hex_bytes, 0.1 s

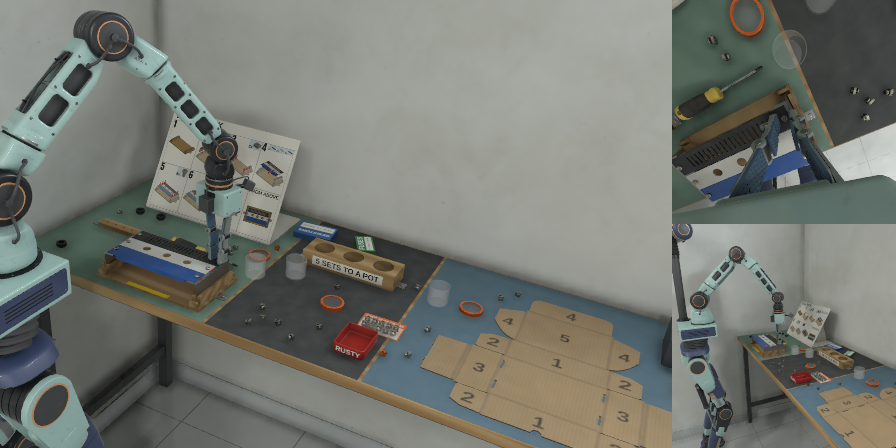R -209 873 1513, 0 100 0, 80 0 -60, 18. Base. Camera 962, 4 45 89, 100 -9 0

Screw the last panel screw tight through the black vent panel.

800800800800800800DA4800800800
